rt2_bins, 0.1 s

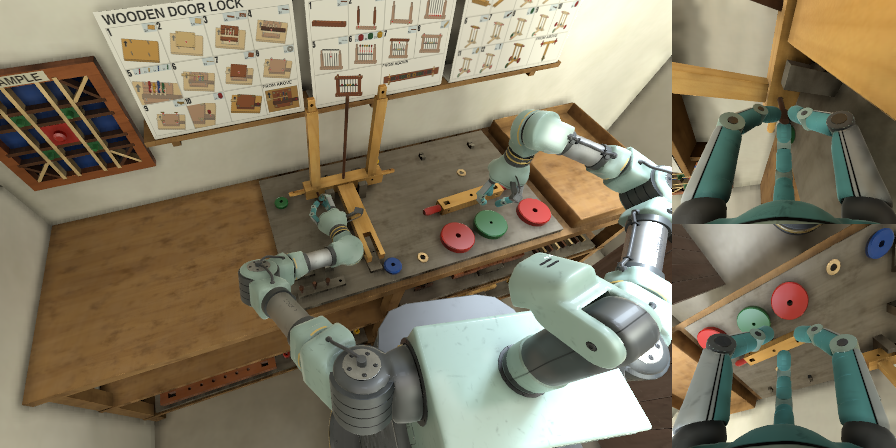R 475 -231 1068, 1 0 -100, 72 70 0, 28, tips 0 -22 147, 19 11 146, -19 11 146. L 657 215 893, 95 23 -22, 1 -71 -71, 10, tips 0 14 144, 11 -6 144, -11 -6 144. Base. Camera -31 278 1780, 55 -9 -83, -14 -99 2

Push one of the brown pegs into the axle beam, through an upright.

0 128 128 128 128 128 128 204 128 128 128 128 128 128 128 128 128 129 128 128 128 128 128 255 128 128 128 128 128 128 128 128 128 128 128 128
